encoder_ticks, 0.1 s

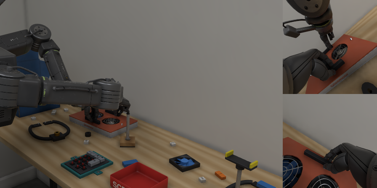R joints 79 12 -97 70 51 -41 72, 635 72 43, 2 30 -95, 98 19 8, 6, tips 15 28 105, 25 46 106, 8 47 105, -8 34 50, -18 33 45. L joints 103 19 -131 117 37 -76 129, 505 75 43, 20 4 -98, -96 -20 -20, 6, tips 13 -29 104, 19 -48 105, 4 -49 105, -10 -50 102, -23 -44 92. Torso joints 671. Base. Camera -202 -1167 629, 59 75 -31, 79 -61 3
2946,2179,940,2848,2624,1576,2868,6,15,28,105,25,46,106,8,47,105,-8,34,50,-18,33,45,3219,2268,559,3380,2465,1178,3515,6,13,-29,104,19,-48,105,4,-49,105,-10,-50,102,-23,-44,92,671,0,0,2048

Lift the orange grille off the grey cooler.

2978,2189,937,2875,2649,1560,2870,0,16,58,90,17,31,99,5,35,98,-8,35,48,-18,34,44,3257,2273,567,3401,2497,1177,3506,0,16,-55,91,17,-33,99,4,-40,101,-10,-46,100,-23,-44,92,672,0,0,2048
